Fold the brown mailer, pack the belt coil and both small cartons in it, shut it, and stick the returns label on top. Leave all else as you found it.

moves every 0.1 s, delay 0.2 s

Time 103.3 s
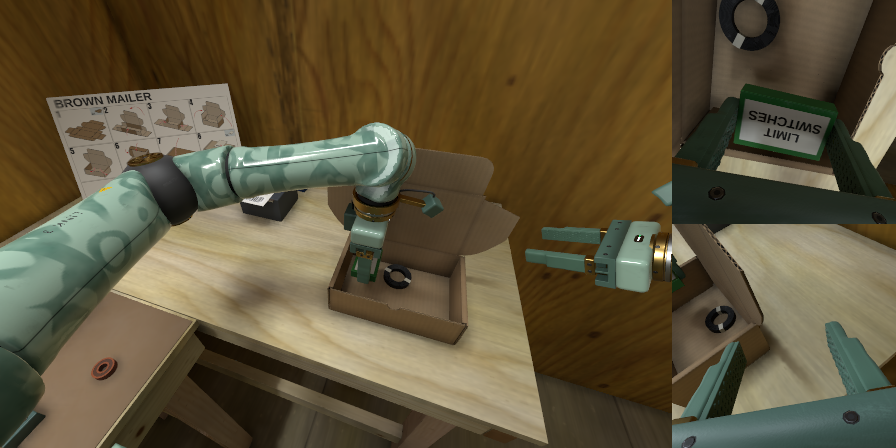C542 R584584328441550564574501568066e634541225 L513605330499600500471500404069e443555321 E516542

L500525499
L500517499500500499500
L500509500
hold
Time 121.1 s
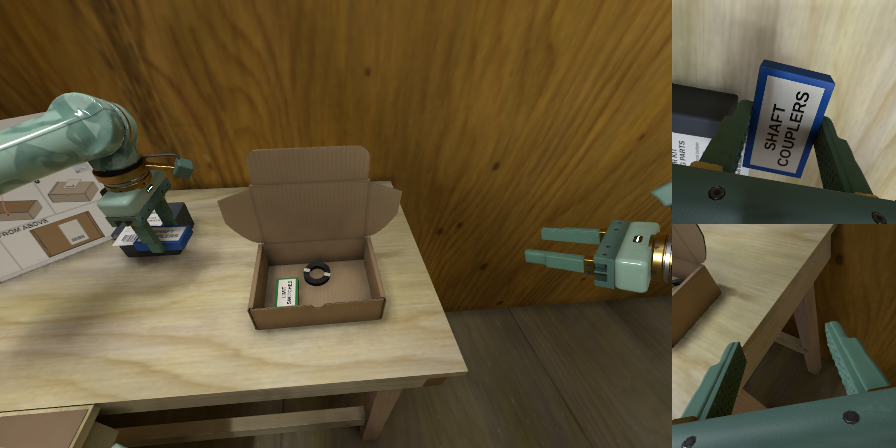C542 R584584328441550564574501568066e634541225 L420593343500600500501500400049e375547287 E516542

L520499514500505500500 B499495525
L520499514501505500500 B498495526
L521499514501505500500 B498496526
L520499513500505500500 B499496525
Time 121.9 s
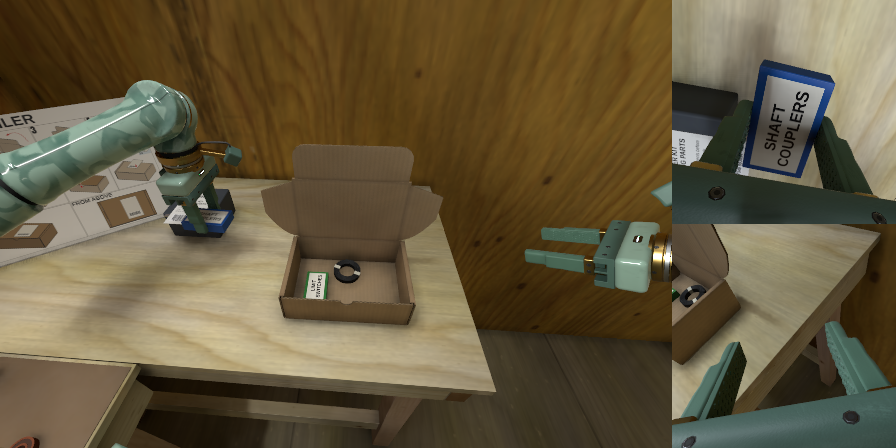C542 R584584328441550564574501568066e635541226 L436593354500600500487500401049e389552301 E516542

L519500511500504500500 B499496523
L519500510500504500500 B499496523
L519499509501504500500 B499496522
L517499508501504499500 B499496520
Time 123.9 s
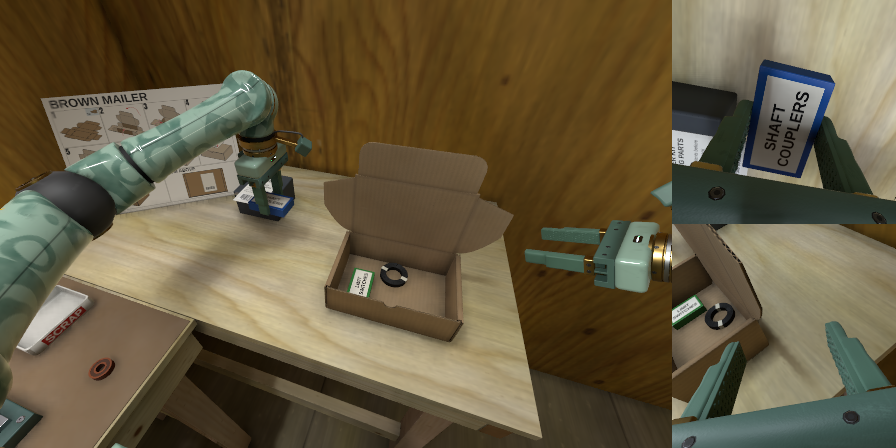C542 R584584328441550564574501568066e634541225 L464593367500600500466500406049e414554317 E516542

hold
hold
L501500478
L501500456
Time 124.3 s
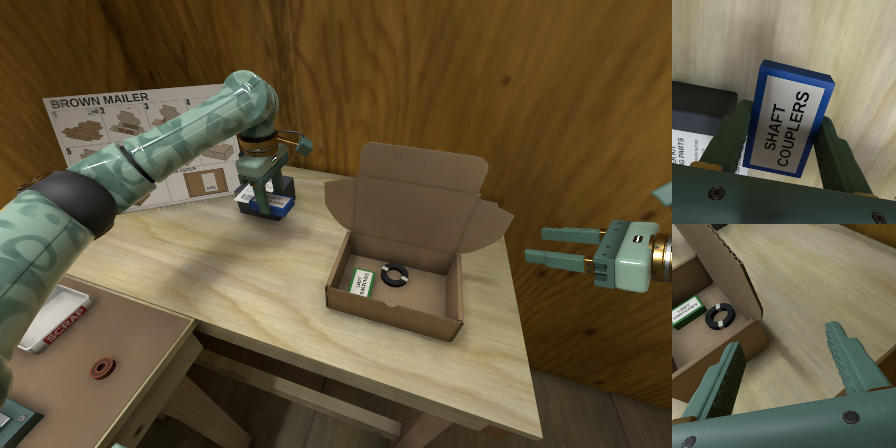C542 R584584328441550564574501568066e634541225 L464593367500600500467500406049e414554317 E516542

L504501447500499500500
L510501451
L523501459
L534501467499499500500
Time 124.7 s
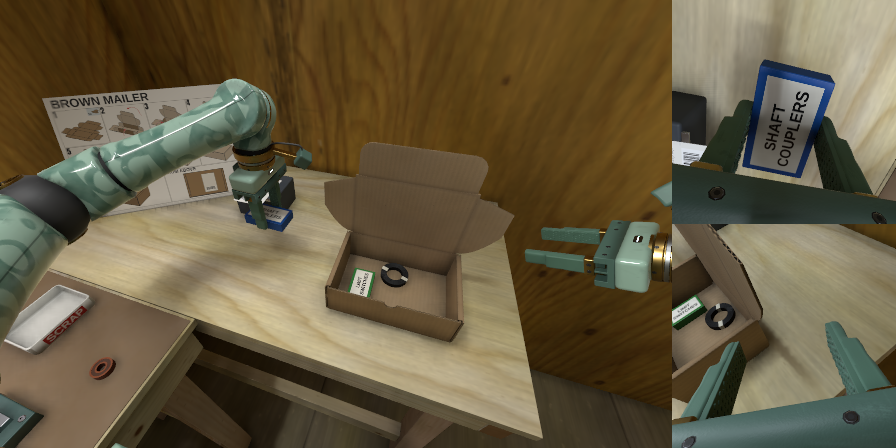C542 R584584328441550564574501568066e635541226 L465593351500600501467501405049e405553313 E516542

L543501474
L548500479e537501515
L551499482
L552500483499499500500
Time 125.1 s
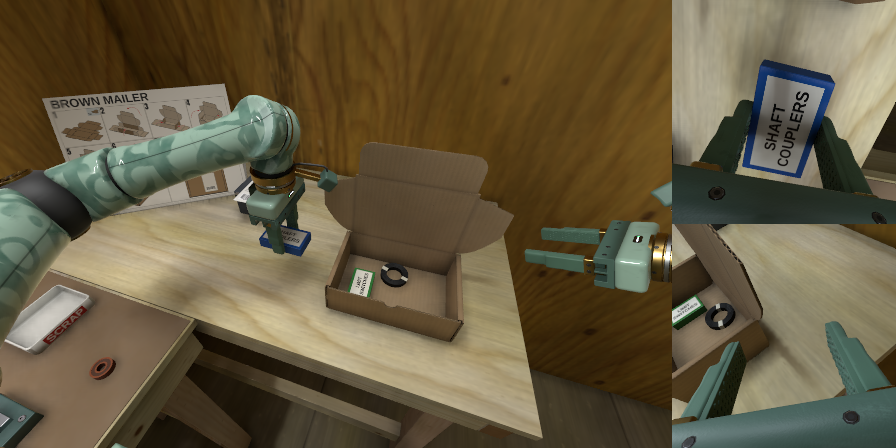C542 R584584328441550564574501568066e634541225 L480594338500600501468501405049e415552317 E516542

L551500483
L552499483500499499500
L552499484e548500503
L552499484e550501500
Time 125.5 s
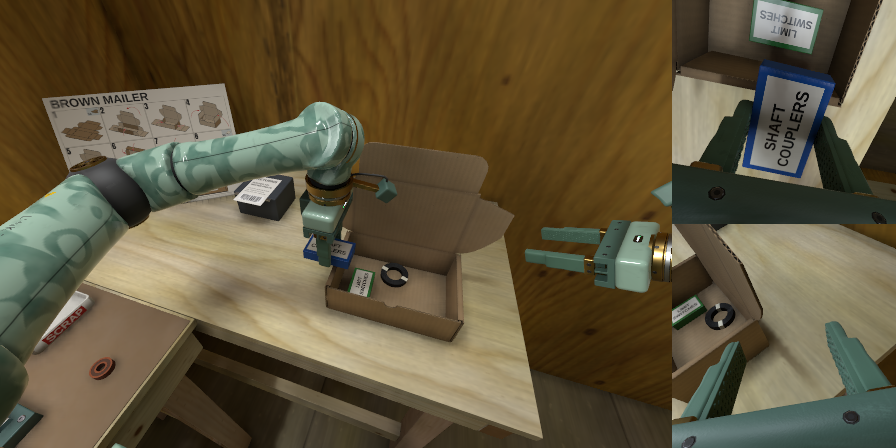C542 R584584328441550564574501568066e634541225 L502594331499600500469500405049e434550322 E516542

L551499484e550500497
L551501484500499499500e550499494
L550507484e548504490
L545513486e543509488
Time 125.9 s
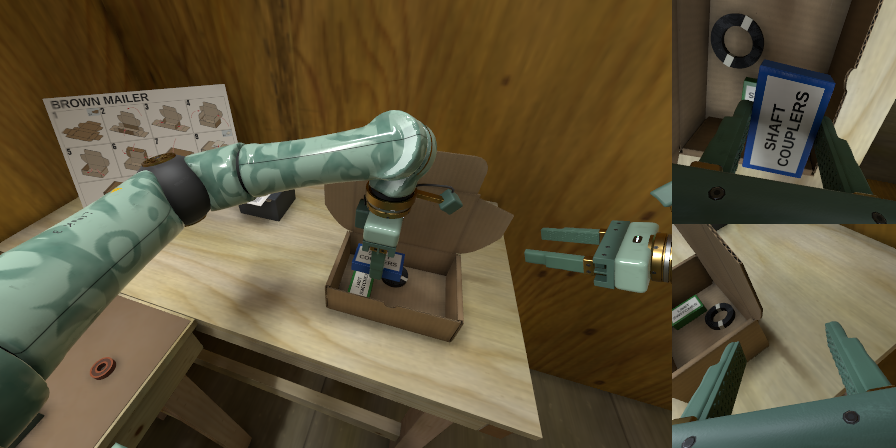C542 R584584328441550564574501568066e634541225 L523594325500600500470500405049e455550321 E516542

L528511491
hold
hold
hold
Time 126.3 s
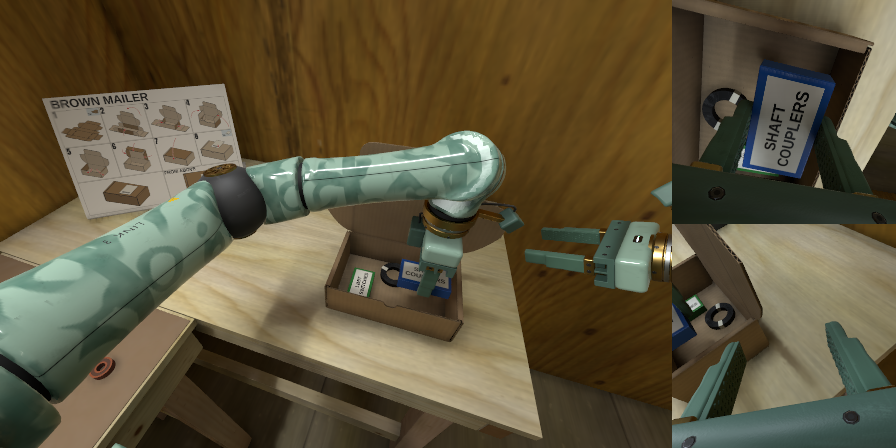C542 R584584328441550564574501568066e634541225 L538598320500600500471500404049e467552317 E516542

hold
hold
L500518500500499500500
L500536500
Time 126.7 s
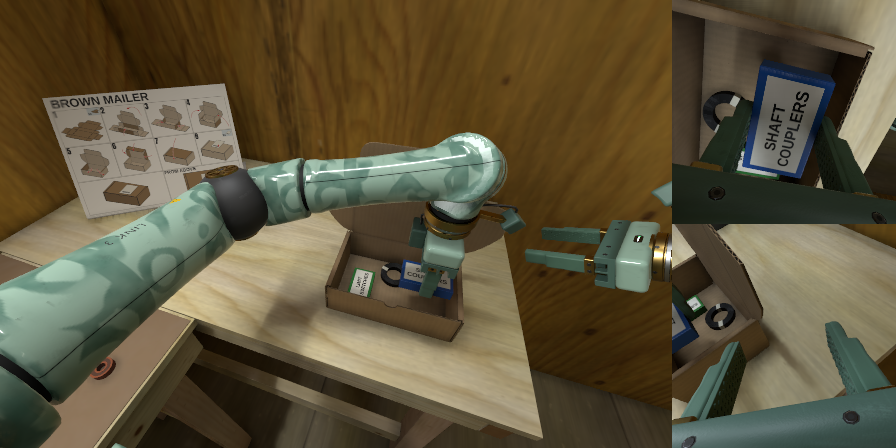C542 R584584328441550564574501568066e634541225 L538598320500600500471500404049e467553318 E516542

L500541499
L500535500
L499526500
L499518499
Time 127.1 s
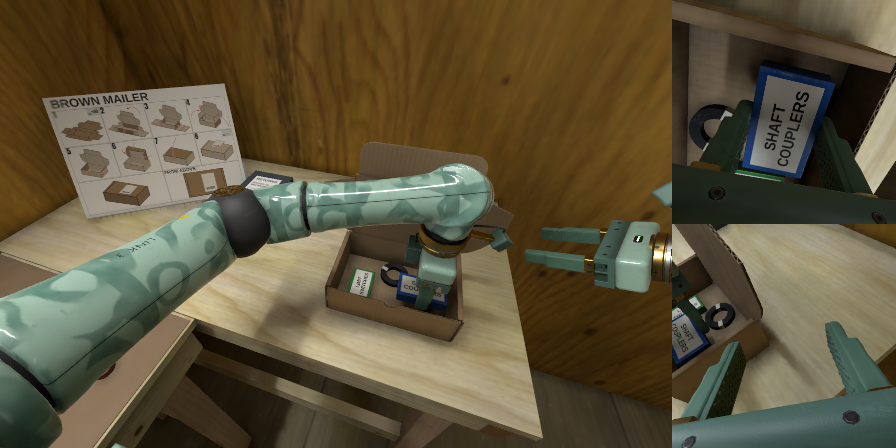C542 R584584328441550564574501568066e634541225 L538613320500600500471500404049e467563315 E516542

L500509499
hold
hold
hold
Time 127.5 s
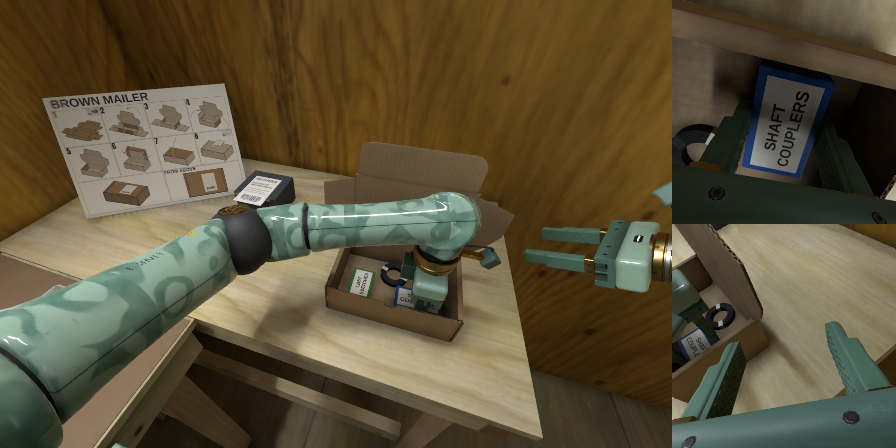C542 R584584328441550564574501568066e634541225 L538618320500600500471500404049e467566314 E516542

L499500500500500500513
hold
hold
hold
L500487500
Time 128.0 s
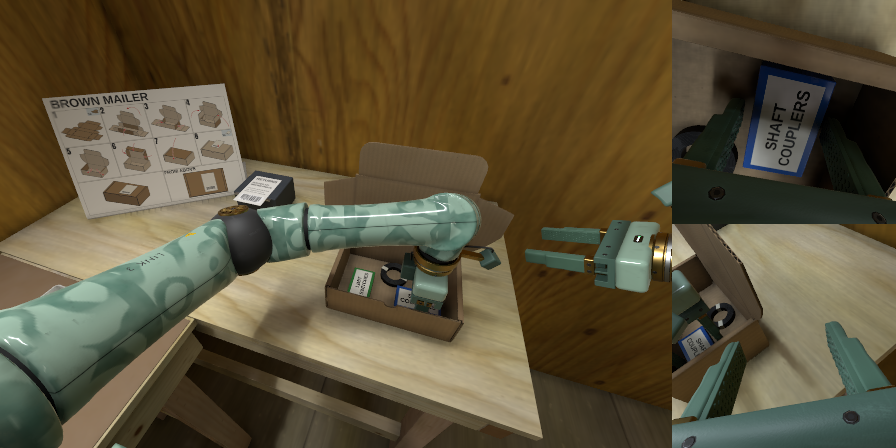C542 R584584328441550564574501568066e634541225 L538618320500600500471500404062e467566314 E516542

L500465500
L498450500e499470509
L496449500502499499500
L492461502505496496500
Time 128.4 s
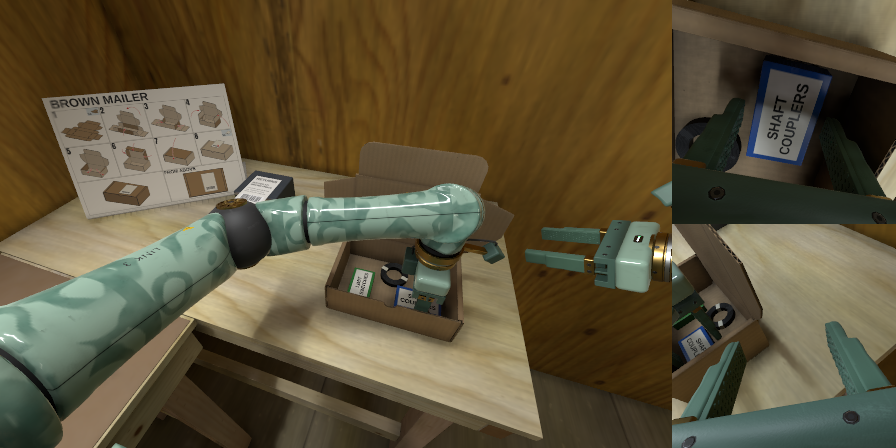C542 R584584328441550564574501568066e634541225 L538609321500600500471500404062e466558316 E516542

L485477506508492493500
L479490508510490490500
L476494510511489489500
L476496509512489488500
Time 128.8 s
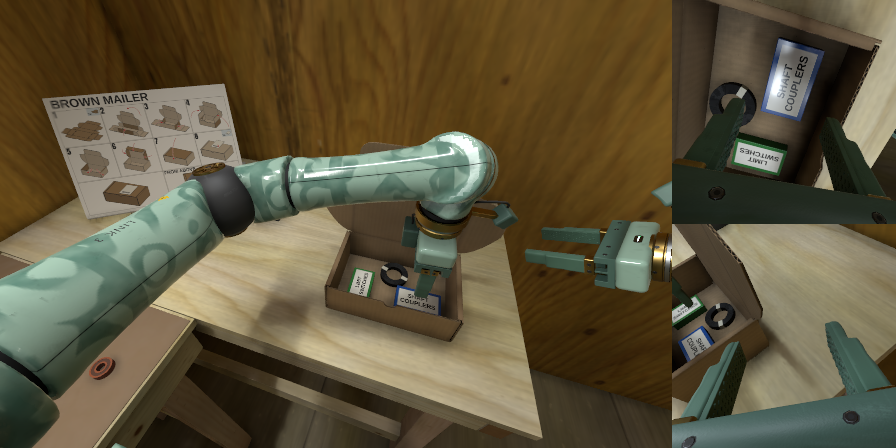C542 R584584328441550564574501568066e634541225 L534595322507599509479511403062e457553320 E516542

L477496509512489489500e464511501
L477496509512489489500
L477496510512489489500
L477496509512489489500
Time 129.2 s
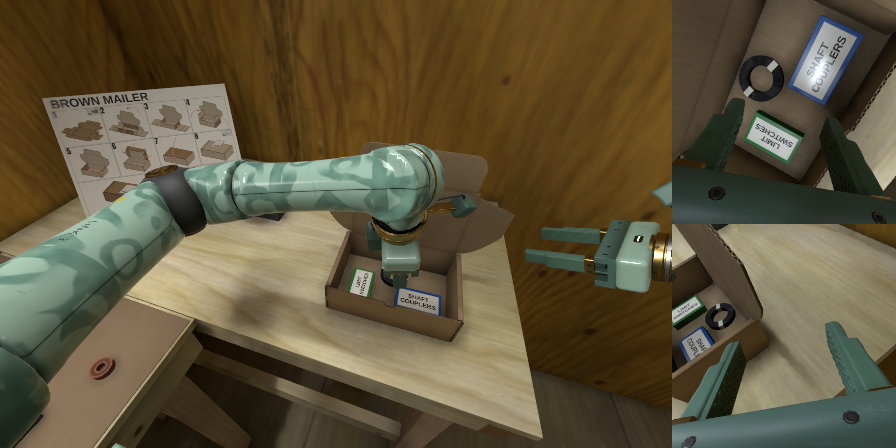C542 R584584328441550564574501568066e634541225 L524593326521594529498530404062e441557321 E516542

L477496509512489489500
L475495510511490488500
L473495512508492488500
L469494514502496487500
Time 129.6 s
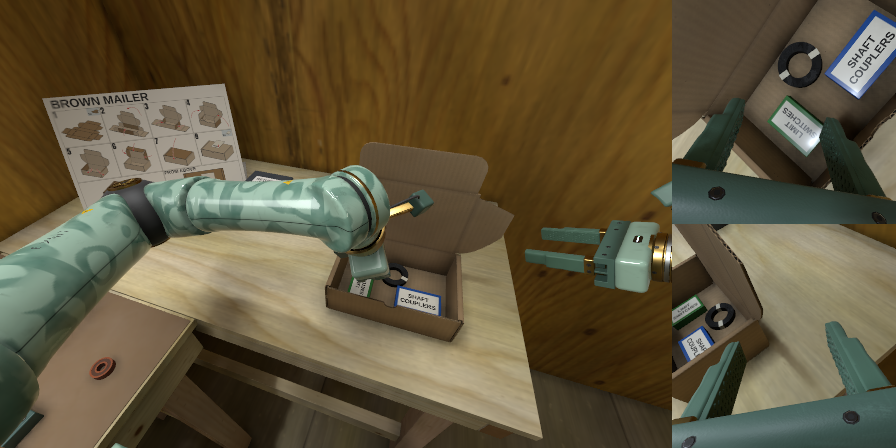C542 R584584328441550564574501568066e634541225 L513591331530581550522546414062e427561319 E516542

L466493516497501485500
L463492518493504484500
L461492518492506484500
L461491520491507483500
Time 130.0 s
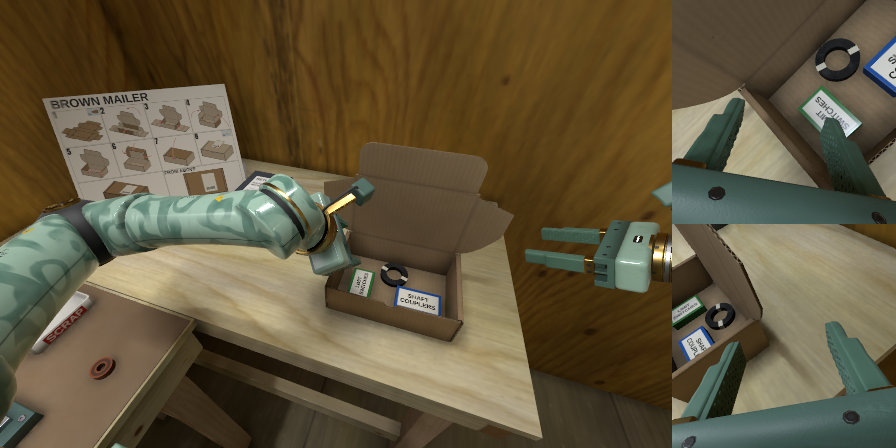C542 R584584328441550564574501568066e634541225 L501589336543575550531540414062e404563309 E516542

L463491520491507482500
L469491523491507482500
L478492528492507482500
L490494535492507482500
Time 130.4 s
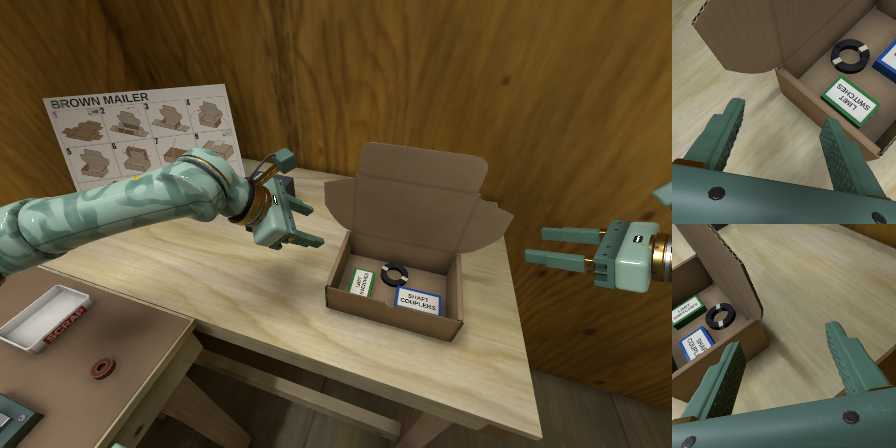C542 R584584328441550564574501568066e635541225 L485586345564567536530521407062e384558295 E516542

L500496540492506483500
L505497532493505486500
L504498516497503493500
hold
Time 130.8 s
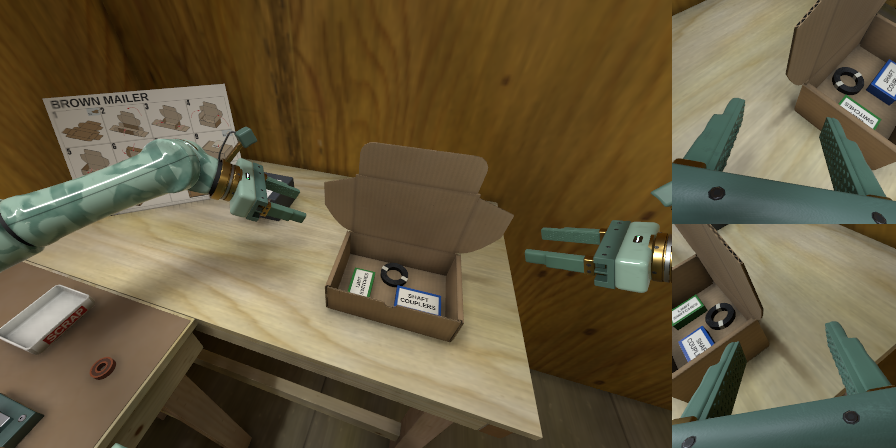C542 R584584328441550564574501568066e635541225 L482584359582553522525502403062e387562297 E516542

hold
hold
hold
hold
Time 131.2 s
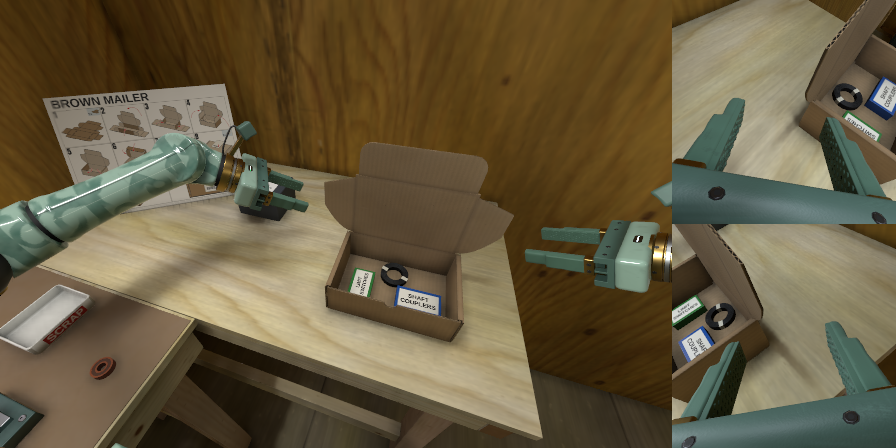C542 R584584328441550564574501568066e634541225 L482583362584550520523500403062e388563298 E516542

L501501499
hold
hold
hold
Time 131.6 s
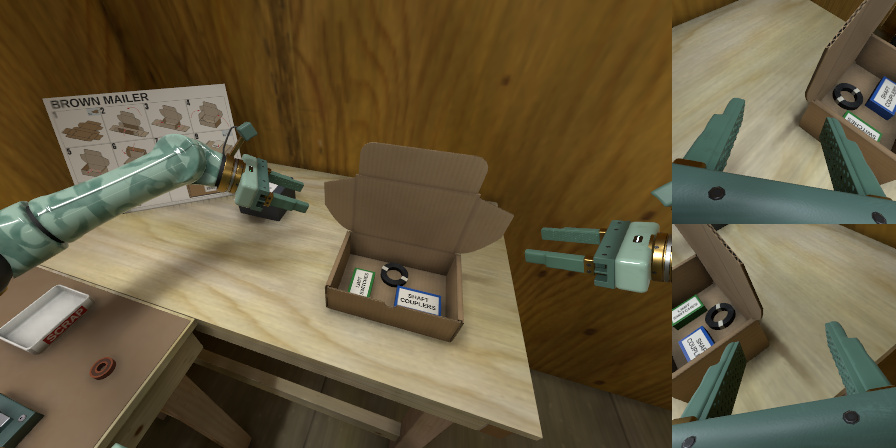C542 R584584328441550564574501568066e634541225 L483584362584550520523500403062e388563297 E516542

R479499509500499499460 L520499494500500500460
R459498518501499499460 L540499489
R453498522501499499471 L546500491
R462499519500500500500e488485535 L538499495
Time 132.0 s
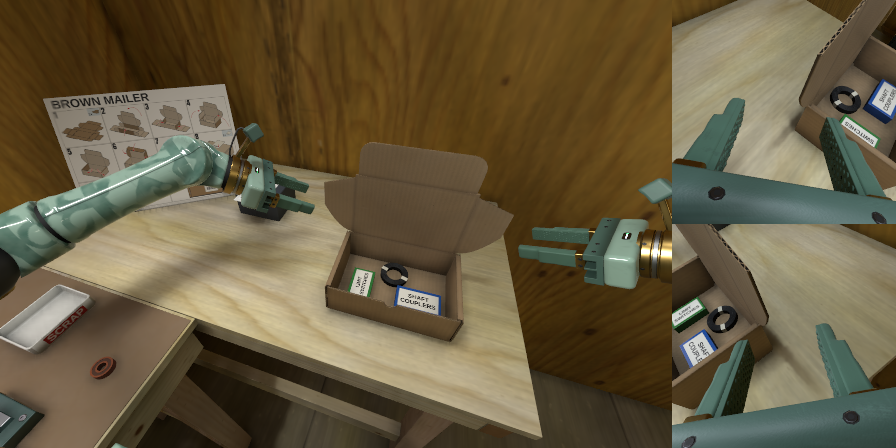C542 R576584332441550563573500568025e633540232 L491584360584550520523500403033e392564301 E516542

R477499510500503500500 L523498496500497500500
R491499503500506500500 L508499496500495500500
R498499498500507499500 L500499497500494500500
R498499497500506500497e493471507 L499499497500493500500
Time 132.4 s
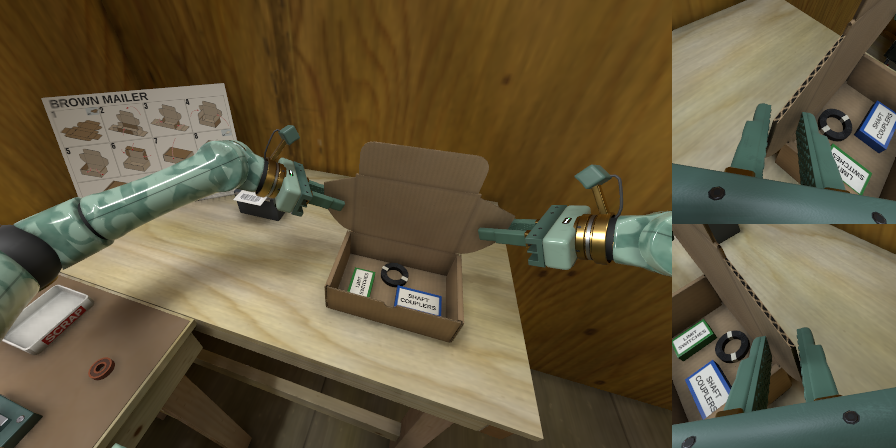C542 R566584337444550566576500565023e629532241 L501584358583550524528500404023e397565304 E516542

R492501494499503501500e500499499 L499500498500493500500e497497498
R497501496500506500500e509532489 L499500498500493500500
R504500498501514499500e510545486 L500500496500489500500
R507498500501520500500e506541489 L500500495500484500500
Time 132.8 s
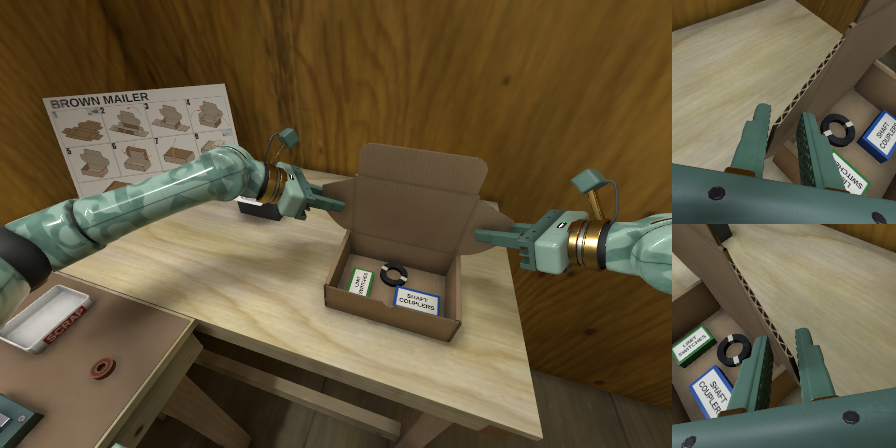C542 R564584335447551568580501561020e630532241 L501584357581550531536500407023e395564303 E516542

R503498498501521500500 L499500495500481500500
R500497497501521501500 L499500495500480500500
R498497497502521501500 L499499495500480499500
R497498497501521501500 L500500495500480499500
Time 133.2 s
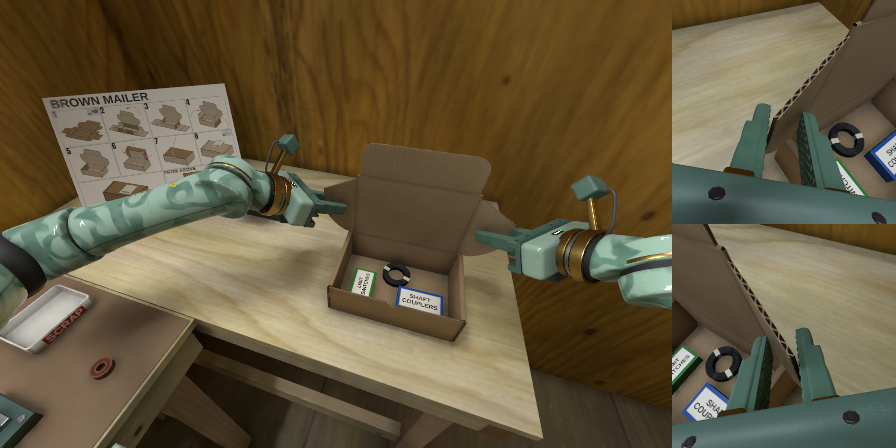C542 R565584334469551580593500536021e631545238 L500584355570551550558501419023e395567302 E516542

R496499496501521501500 L501500495500479499500
R495500496500521500500 L501500495499479500500
R495500496500520500503 L502500494499480500500
R494500496500520501500e481509530 L502500494500480500500
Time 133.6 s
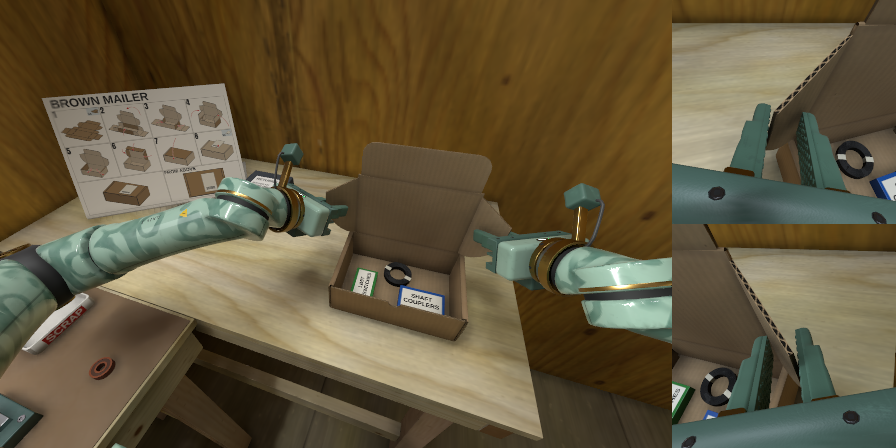C542 R563583332497550587600500503023e627551246 L500584353550550571582500442023e403575304 E516542

R490501496499520501500e475509535 L506501492499480500500
R485501496498520500500e469511539 L510502489498481501500
R483501497497514500500e470510534 L512502488497486502500
R483501498496508500500e477505525 L513501490496492502500
